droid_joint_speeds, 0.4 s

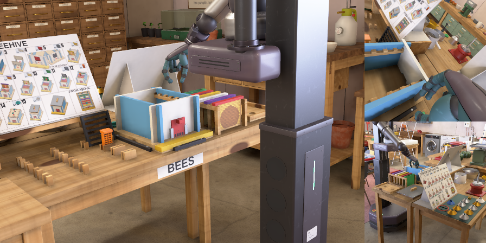R joints 64 64 48 103 -13 21 -60, 508 -93 179, -9 12 -99, 81 59 0, 29, tips 15 25 124, 24 69 125, 6 69 125, -10 40 65, -21 39 59. Torso joints 811. Base. Camera -788 969 501, 74 -62 -28, -65 -76 -5

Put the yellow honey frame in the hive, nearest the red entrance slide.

[0.10, -0.31, -0.35, 0.47, 0.24, -0.89, 0.36, 0.69, -0.002, -0.010, 0.004, 0.000, 0.005, 0.002, 0.000, 0.007, 0.004, 0.000, 0.000, 0.004, -0.001, 0.000, 0.003, 0.000, 0.000, 0.000, 0.000]
